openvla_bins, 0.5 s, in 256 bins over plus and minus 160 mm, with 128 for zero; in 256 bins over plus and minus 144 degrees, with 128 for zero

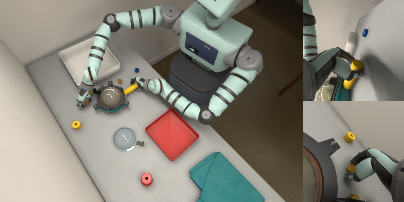R -371 13 1079, -1 48 88, -71 61 -34, 35, tips 13 16 105, 18 63 105, 3 64 106. L -102 -89 1141, -53 42 73, 57 82 -5, 25, tips 12 -19 104, 17 -56 105, 8 -57 105. Base. Camera 979, 1 -48 -88

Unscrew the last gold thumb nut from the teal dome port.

129 109 95 128 128 128 112 128 128 128 128 128 128 128 128 128 128 128 128 128 128 128 44 121 171 158 128 98 146 131 111 136 128 128 128
